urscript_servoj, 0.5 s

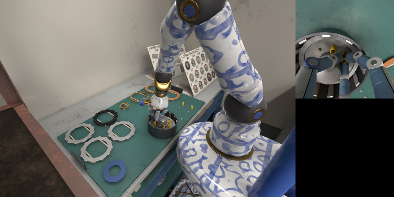R joints -55 31 -59 138 60 31 4, 389 13 67, 11 0 -99, 54 -84 6, 8, tips 0 -13 146, 11 5 146, -10 5 147. Torso joints 509. Base. Camera 40 482 562, 55 -63 -54, -76 -65 -1
servoj([-0.9558, 0.5463, -1.0329, 2.4172, 1.0404, 0.5454, 0.0759])
rq_move(241)
set_thumb([0.000, -0.013, 0.146])
set_index([0.011, 0.005, 0.146])
set_middle([-0.010, 0.005, 0.147])
set_torso([0.509])
set_base([0.000, 0.000, 0.0000])

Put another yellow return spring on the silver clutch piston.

servoj([-0.9477, 0.5510, -1.0265, 2.4142, 1.0450, 0.5460, 0.0708])
rq_move(232)
set_thumb([0.000, -0.016, 0.147])
set_index([0.013, 0.006, 0.146])
set_middle([-0.012, 0.007, 0.147])
